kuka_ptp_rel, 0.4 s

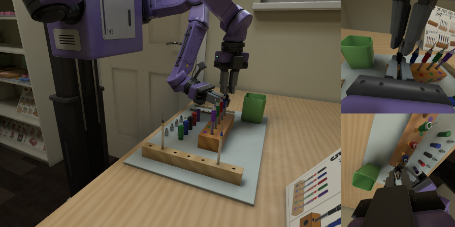R joints 118 -5 42 74 -23 -68 124, 531 18 142, 0 0 -100, -80 -59 0, 20. L joints 104 -1 27 111 -32 97 124, 527 19 94, 93 -29 -21, -30 -95 0, 12. Torso joints 759. Base. Camera 630 -701 333, -36 86 -37, 92 39 2

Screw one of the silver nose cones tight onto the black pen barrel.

R: PTP_REL {A1 -5.98, A2 5.21, A3 9.44, A4 0.00, A5 -10.67, A6 -6.58, A7 -39.53}
L: PTP_REL {A1 -0.02, A2 0.00, A3 -0.04, A4 0.00, A5 -0.05, A6 0.04, A7 0.03}
L: GRIP(0.0)
